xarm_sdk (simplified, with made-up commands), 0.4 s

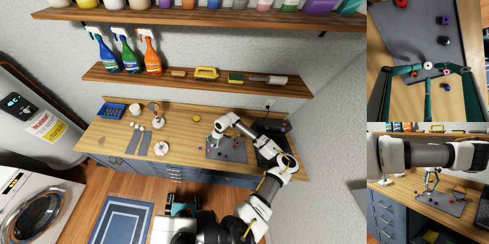R 560 -208 51, 0 0 -100, -63 78 0, 38, tips 0 -26 200, 22 12 199, -22 13 199. Camera 107 -4 967, 58 5 -82, 7 -100 -1
arm.set_servo_cartesian([559.6, -208.2, 51.4, 179.8, 0.2, -141.0])
arm.set_gripper_position(184)
arm.move_thumb(0.0, -25.8, 199.7)
arm.move_index(21.8, 12.3, 199.2)
arm.move_middle(-22.0, 12.5, 199.2)

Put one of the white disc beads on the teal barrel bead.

arm.set_servo_cartesian([559.6, -208.5, 40.9, 179.9, 0.1, -141.1])
arm.set_gripper_position(185)
arm.move_index(21.1, 11.7, 199.0)
arm.move_middle(-21.4, 12.1, 199.1)
